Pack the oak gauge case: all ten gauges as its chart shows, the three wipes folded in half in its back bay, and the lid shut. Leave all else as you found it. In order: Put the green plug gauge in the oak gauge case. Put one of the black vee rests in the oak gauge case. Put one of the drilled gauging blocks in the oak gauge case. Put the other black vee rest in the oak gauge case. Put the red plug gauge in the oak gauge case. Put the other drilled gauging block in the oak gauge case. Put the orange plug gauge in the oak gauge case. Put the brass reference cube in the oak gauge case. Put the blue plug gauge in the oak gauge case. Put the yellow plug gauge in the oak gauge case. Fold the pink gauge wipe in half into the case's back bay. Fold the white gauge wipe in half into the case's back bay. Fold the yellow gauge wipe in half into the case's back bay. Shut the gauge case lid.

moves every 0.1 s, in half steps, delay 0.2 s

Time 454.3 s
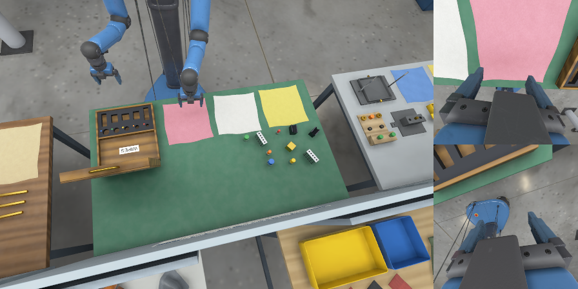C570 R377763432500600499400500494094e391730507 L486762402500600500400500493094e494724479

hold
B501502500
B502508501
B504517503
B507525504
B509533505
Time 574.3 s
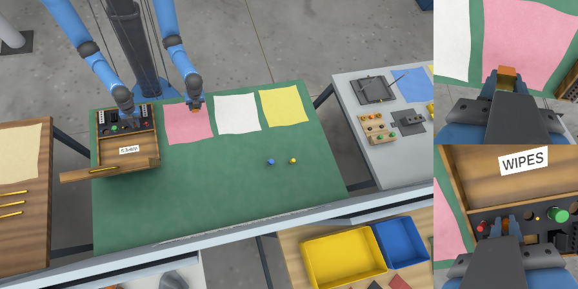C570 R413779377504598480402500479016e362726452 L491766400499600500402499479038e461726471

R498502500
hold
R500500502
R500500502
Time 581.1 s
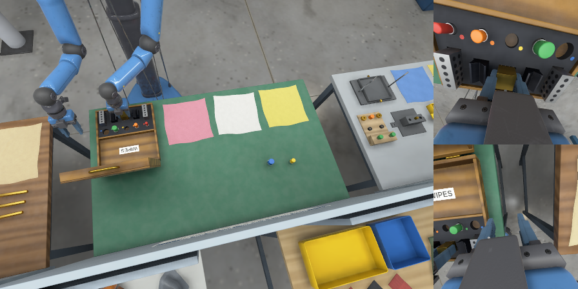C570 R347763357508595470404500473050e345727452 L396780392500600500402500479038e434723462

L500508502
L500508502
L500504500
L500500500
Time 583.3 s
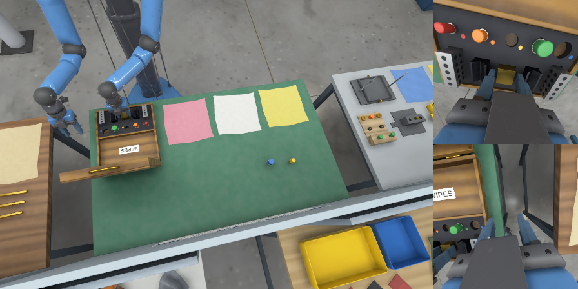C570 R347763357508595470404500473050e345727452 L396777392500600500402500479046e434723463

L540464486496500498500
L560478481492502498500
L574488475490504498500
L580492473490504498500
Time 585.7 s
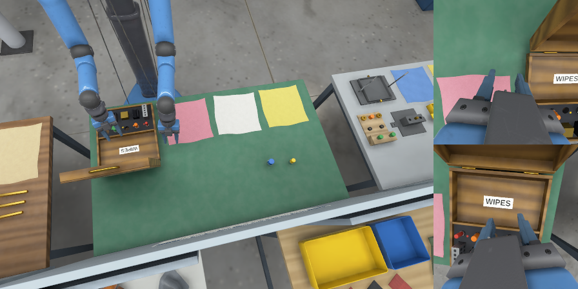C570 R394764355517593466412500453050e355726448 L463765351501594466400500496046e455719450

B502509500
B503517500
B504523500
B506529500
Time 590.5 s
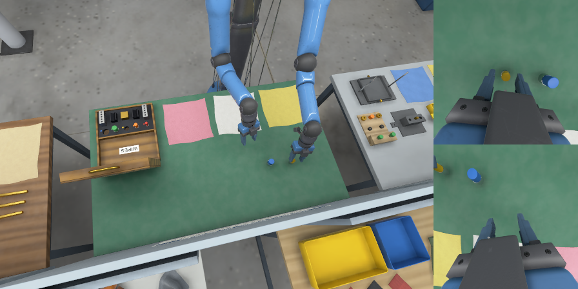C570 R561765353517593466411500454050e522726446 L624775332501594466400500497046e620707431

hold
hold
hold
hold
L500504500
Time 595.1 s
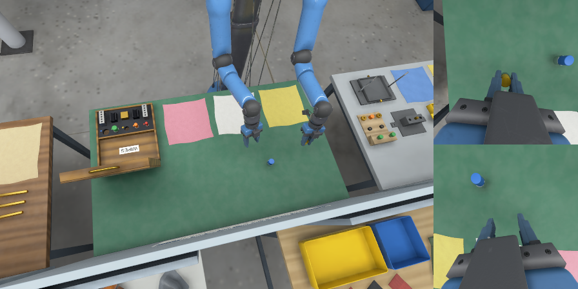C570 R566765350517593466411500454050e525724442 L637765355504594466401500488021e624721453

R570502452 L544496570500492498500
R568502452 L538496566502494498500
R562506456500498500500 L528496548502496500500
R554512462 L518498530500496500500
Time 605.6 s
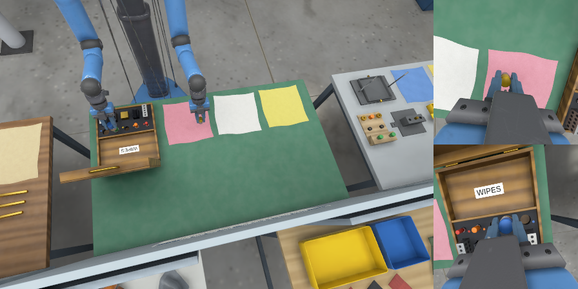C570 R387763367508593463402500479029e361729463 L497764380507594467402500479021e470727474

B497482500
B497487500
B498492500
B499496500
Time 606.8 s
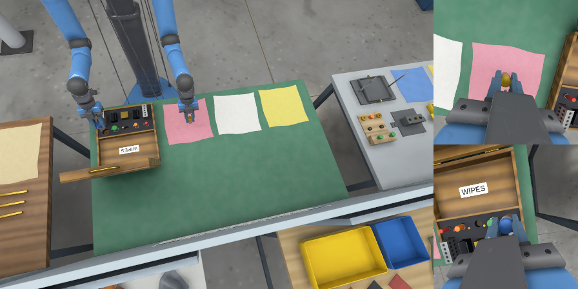C570 R375763367508593463402500479029e348729463 L485765380507594467402500479021e457727474

hold
R498508502
R496518504
R496528504
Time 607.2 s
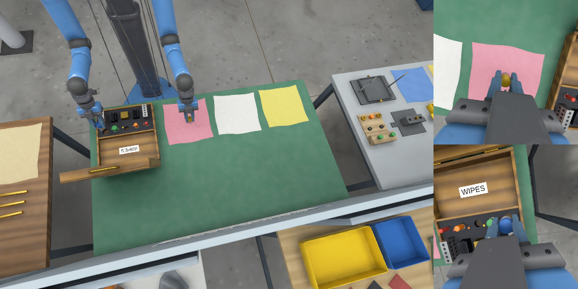C570 R375763367508593463402500479029e348729463 L485765380507594467402500479021e457727474

R496534502
R498536502
R500532502
R500524502
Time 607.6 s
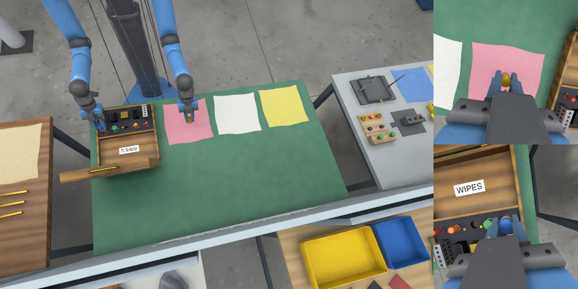C570 R374769368508593463402500479029e348729465 L485764380507594467402500479021e457727474

R500514502
hold
hold
R500498500
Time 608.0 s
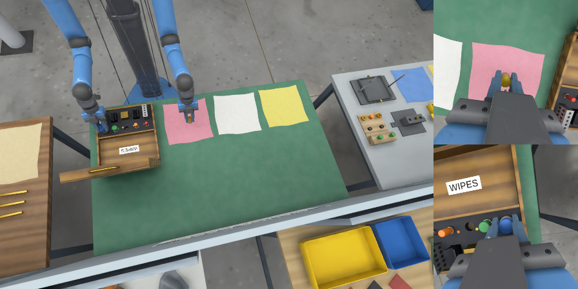C570 R374774368508593463402500479029e347729466 L485765380507594467402500479021e457727474

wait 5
R498500500
R498504500
R500506500
R500508502
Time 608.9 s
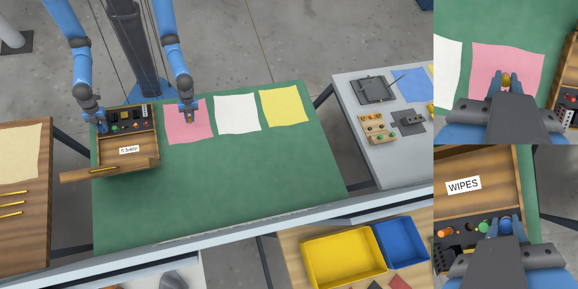C570 R374775368508593463402500479029e347729466 L485765380507594467402500479021e457727474

R500506502
R500504502
R500502500
hold
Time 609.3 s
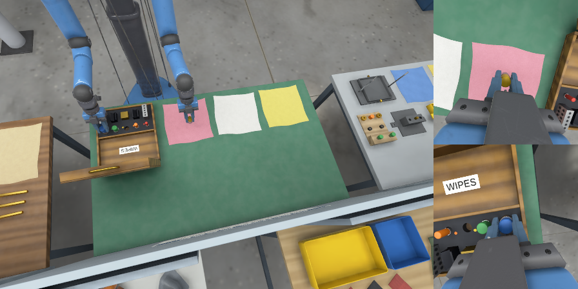C570 R374777368508593463402500479029e347729466 L485765380507594467402500479021e457727474

hold
hold
R500500502
R500502502
R500506500
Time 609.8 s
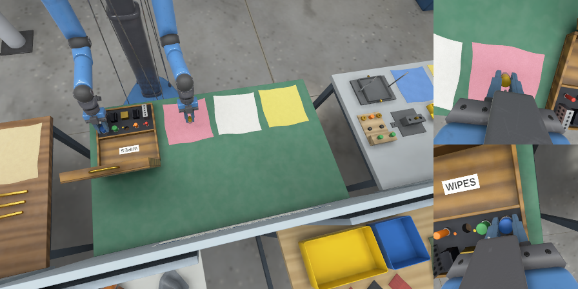C570 R374777368508593463402500479028e347729466 L485765380507594467402500479021e457727474

R500508500
R500510502
R500510502
R500506500
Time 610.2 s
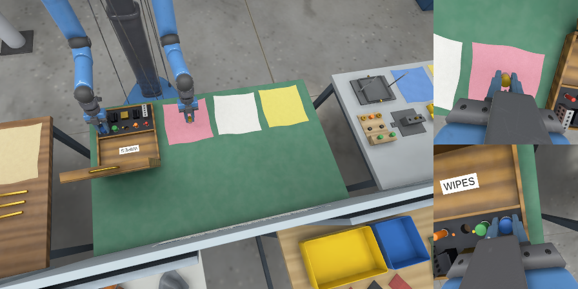C570 R374779368508593463402500479028e347729466 L485765380507594467402500479021e457727474

R500502500
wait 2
R498502502500500500510
R498502502500500500508
hold
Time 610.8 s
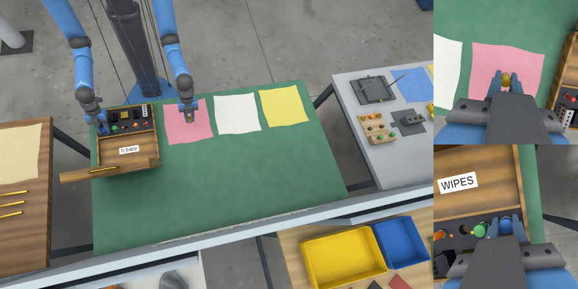C570 R374781368508593463402500479028e347729466 L485764380507594467402500479021e457727474

R500500500
hold
hold
hold
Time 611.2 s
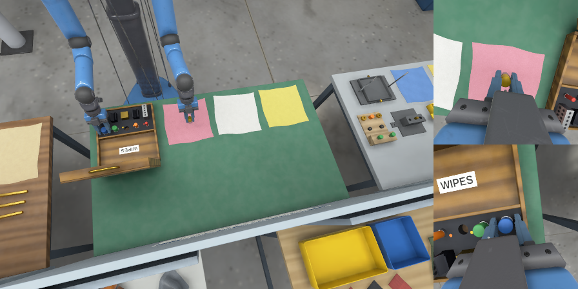C570 R374781368508593463402500479036e347730466 L485765380507594467402500479021e457727474

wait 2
R500492500
R500480500 L498498500
R500464500 L488498502
R500450500 L474496506
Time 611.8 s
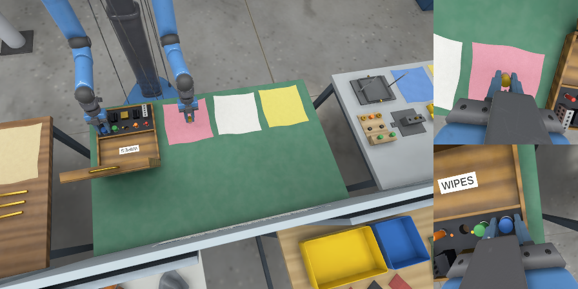C570 R374780368508593463402500479036e347730466 L485764380507594467402500479021e457727474

R496446500 L452494508
R490448500 L434494510
R472460498504500502500 L422494511
R452472496508502502500 L418494511
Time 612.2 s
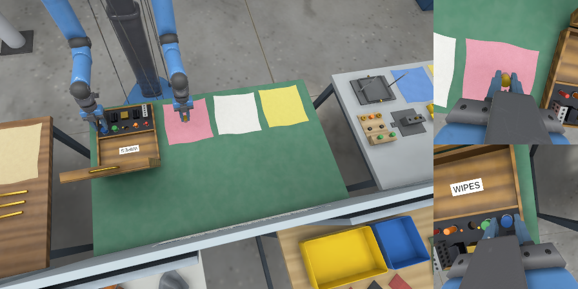C570 R373769368508593463402500479036e347729465 L477764381507594467402500479021e456728476

R436484496510502502500 L418494507
R428492493510500502503 L418496501
R426494493510500502500 L418496493
R430496493510500502500 L420498489
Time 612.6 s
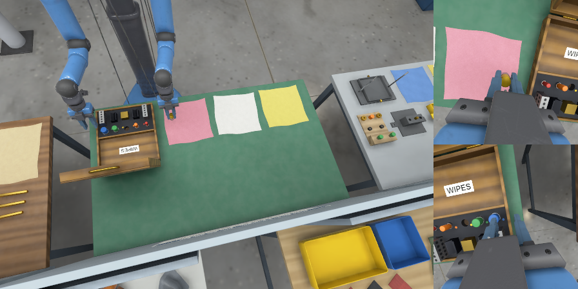C570 R362764367507595468402500480036e347729462 L459763384508594467402500479021e452729480

R448496496508500502500 L420498487
R466498498 L420498485
R484498500502500502500 L418498485
L420498485
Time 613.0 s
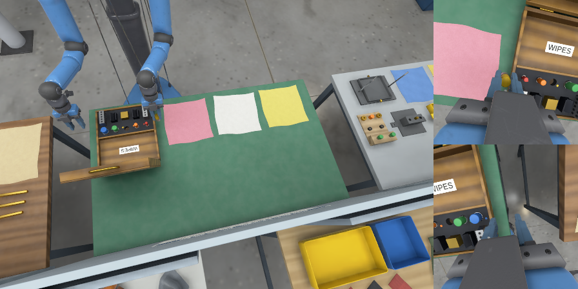C570 R349763365506597475402500479039e345728457 L441763381508594467402500479021e449728477

L420498485
R500500500 L420500485
L418498485
L420500485
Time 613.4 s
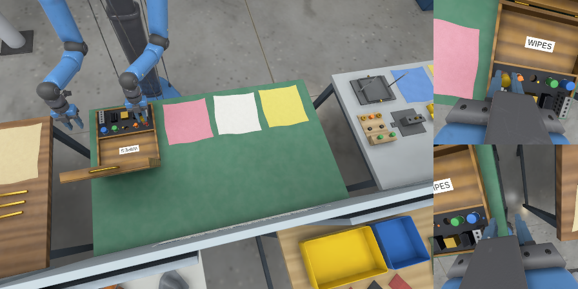C570 R348763366505597475402500479039e345728457 L423763378507594467402500479021e444727471

L426506487
L434512490
L452524492
L470534496
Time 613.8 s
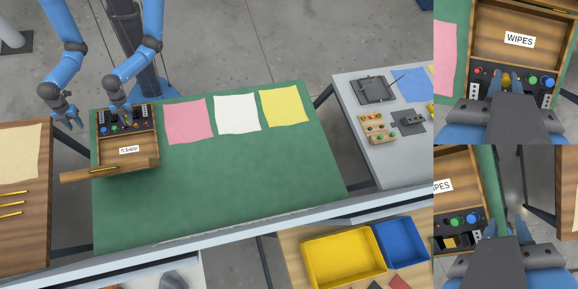C570 R348763365505597475402500479039e345728457 L406764374508594467402501479021e437724465

L486538500
L496534500
L500526500
L500516502
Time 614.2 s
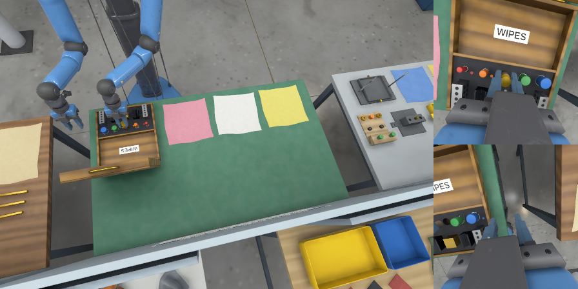C570 R348763365505597475402500479039e345728457 L400771373507594467402500479021e434723463

L500506502
hold
hold
hold
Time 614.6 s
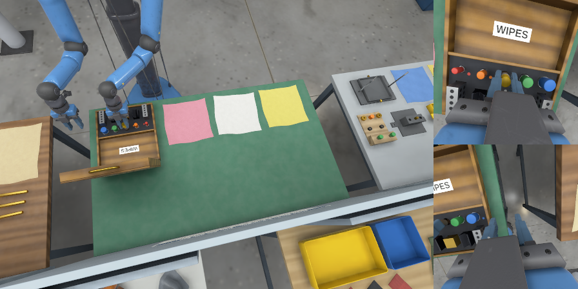C570 R348763365505597475402500479039e345728457 L400775374507594467402500479021e434723463

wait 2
L500500500
L500502500
L500504500
L500506500
L500506500
L500506500
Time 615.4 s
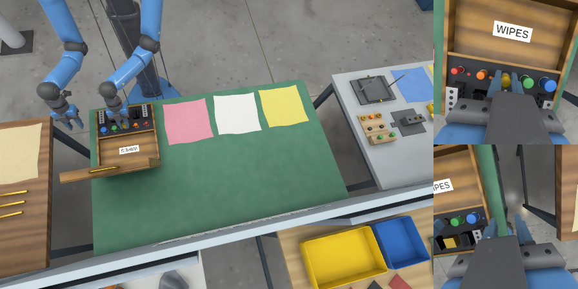C570 R348763365505597475402500479039e345728457 L400775373507594467402500479021e434723463

L500506502
hold
hold
hold
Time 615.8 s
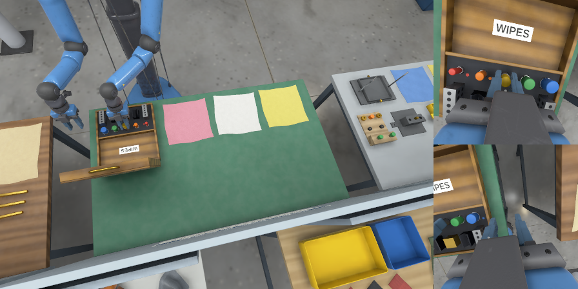C570 R348763365505597475402500479039e345728457 L400777373507594467402500479021e434723463

L500502500
L500504500
L500506500
L500508500
L500508500
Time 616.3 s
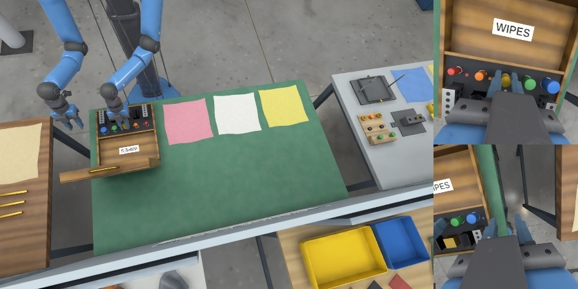C570 R348763365505597475402500479039e345728457 L400778373507594467402500479021e434723463

L500508500
L500508500
hold
hold
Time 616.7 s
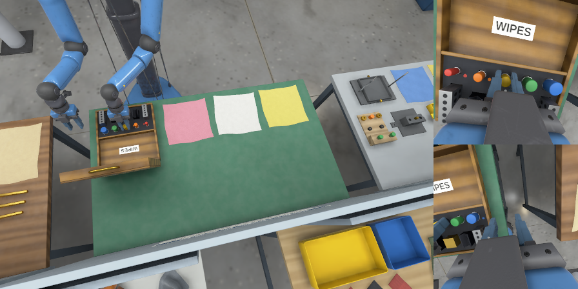C570 R348763365505597475402500479039e345728457 L400780373507594467402500479021e434723463

L500500502
hold
hold
L500500500500500500510
L500500500500500500508
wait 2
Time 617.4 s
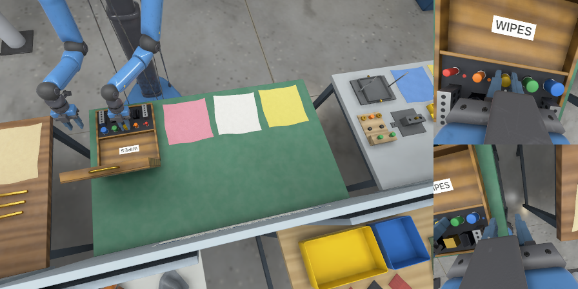C570 R348763365505597475402500479039e345728457 L400780373507594467402500479021e434723463

hold
hold
hold
hold
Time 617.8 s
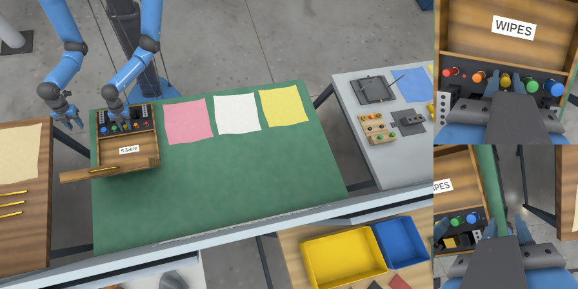C570 R348763365505597475402500479039e345728457 L400781373507594467402500479029e434723463

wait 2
L500490500
L500478500
L500462502
L502448502
L508448502500502500500
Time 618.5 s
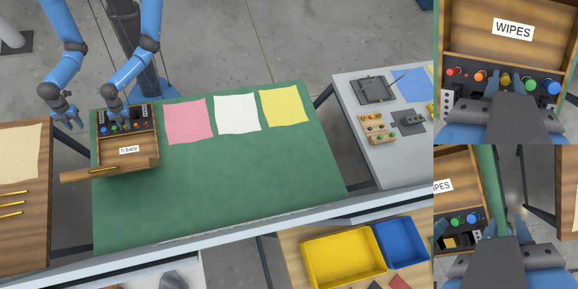C570 R348763365505597475402500479039e345728457 L400777373507594467402500479029e434723463

L516454504502506498503
L530470510504516498500
R502500500 L544486514506526496500
R510500502500496502500 L554496516506532496500
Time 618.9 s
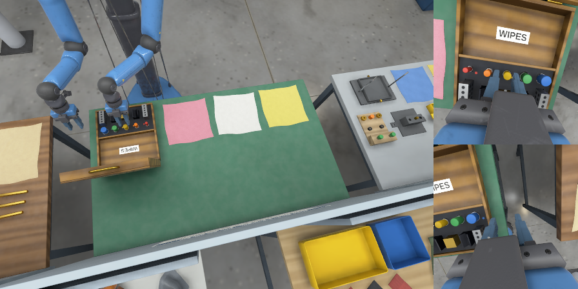C570 R348763365505597475402500479039e345728457 L403766374506594467401501483029e435723463

R520500506500490502500 L556500516508534496505
R536500510502482502500 L558500516508532494500
R550500514504474504500 L558500518506532494500
R560502514504470504500 L558500518506532496500
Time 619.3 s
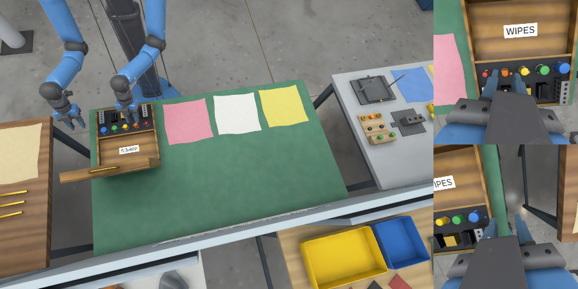C570 R351763366505597476403499474039e345728457 L415766378502596471400504508034e441725467

R562502516502468504503 L558502518508532496503
R562502516502468504500 L558500518508532494500
R562502516504468506500 L558500518506532494500
R562502516504468506500 L558500518506532496500
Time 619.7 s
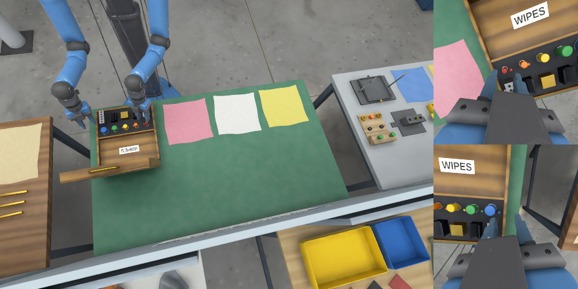C570 R364763370507598479412496453039e347728458 L427766382498597476405506532037e445727471

R562502516504468504500 L558500518506534496503
R560502516504468504500 L558500518508534494500
R560502516504468504500 L558500518508532494500
R560502516504468504500 L558500518506532494500
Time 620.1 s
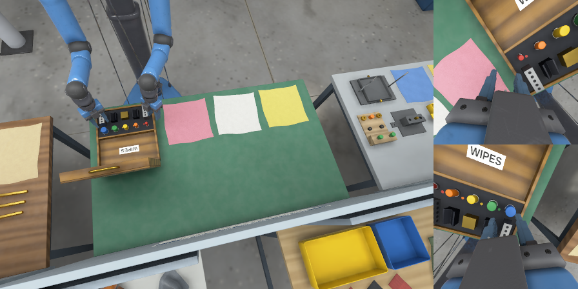C570 R377764373507598484426494433042e350728456 L440766386496598481417507555040e449728474

R560502514504468504503 L558500518506532494503
R562502516504468504500 L558500518508532496500
R562502516504468504500 L558500518508532496500
R560502516504468504500 L560500518506532494500
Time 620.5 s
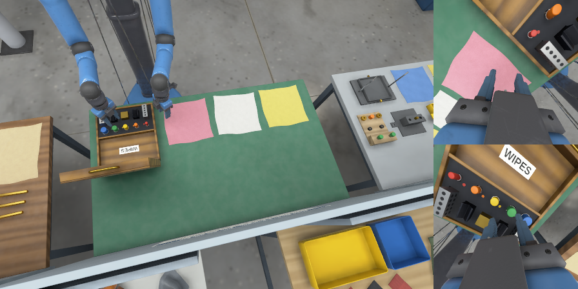C570 R389765376507599488443494418042e354727454 L452766390496599487431507572043e452728475

R560502516504468504500 L560500518506534494503
R560500516502468504500 L560500518506534494500
R560502516502468504500 L558500518508532494500
R560502516504468504500 L556500518508530496500
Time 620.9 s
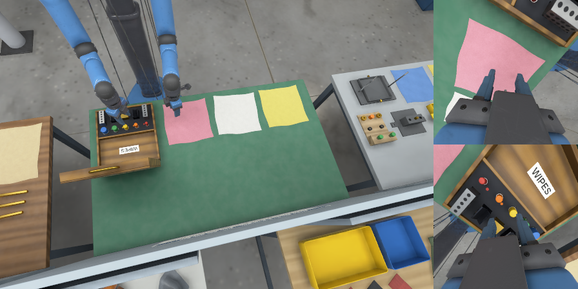C570 R404765380506600493468495405046e359726450 L466766394497600494455504589046e454728474

R560502516504468504500 L552500518506528496500
R560502516504468504500 L540498512504522496500
R560502516504468504503 L526498508504514496503
R558500514504468504500 L512500504502506498500
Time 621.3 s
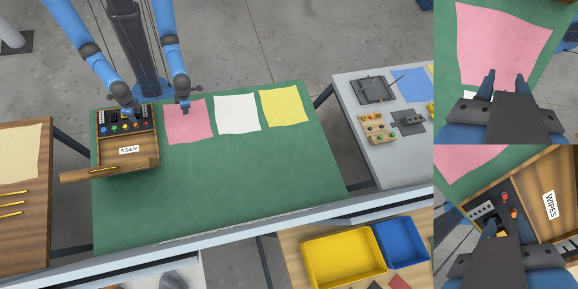C570 R416766383504600496489496401046e366724447 L477766398499600499473501596046e457727473

R552500514502472504500 L502500500500502500500
R540500510502480502500
R524500506502486502500
R510500504
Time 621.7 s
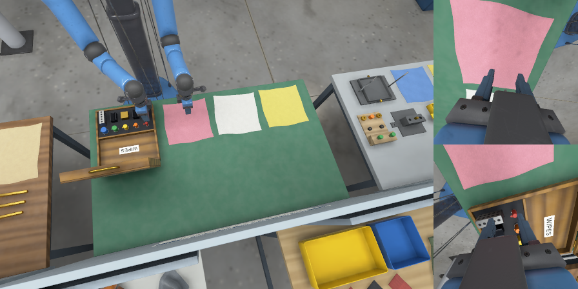C570 R430766387500600499515499401049e374720444 L481766399500600500480500598049e458727472

hold
hold
hold
hold
